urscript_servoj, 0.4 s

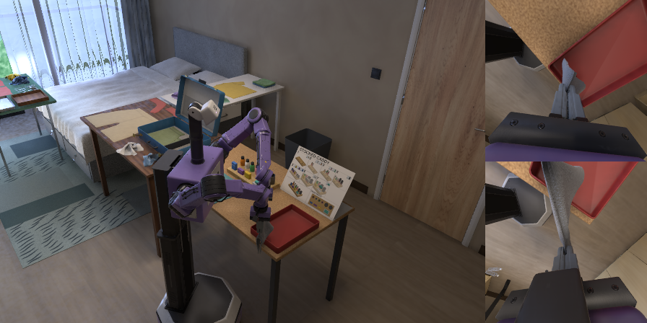R joints 141 25 43 122 -38 -64 -14, 393 -99 998, 0 0 -100, 99 15 0, 4. L joints 138 20 49 123 -38 -64 10, 370 59 998, 0 0 -100, 99 14 0, 6. Torso joints 775. Base. Camera 680 -1469 2207, -23 83 -51, 96 27 1
servoj([2.4532, 0.4327, 0.7567, 2.1375, -0.6662, -1.1159, -0.2432]) # right
rq_move(243) # right
servoj([2.4136, 0.3540, 0.8613, 2.1406, -0.6620, -1.1192, 0.1704]) # left
rq_move(238) # left
set_torso([0.775])
set_base([0.000, 0.000, 0.0000])

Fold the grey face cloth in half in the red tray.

servoj([2.4517, 0.4252, 0.7580, 2.1329, -0.6637, -1.1160, -0.2386]) # right
rq_move(255) # right
servoj([2.4162, 0.3583, 0.8587, 2.1458, -0.6642, -1.1188, 0.1692]) # left
rq_move(237) # left
set_base([0.001, 0.000, -0.0268])
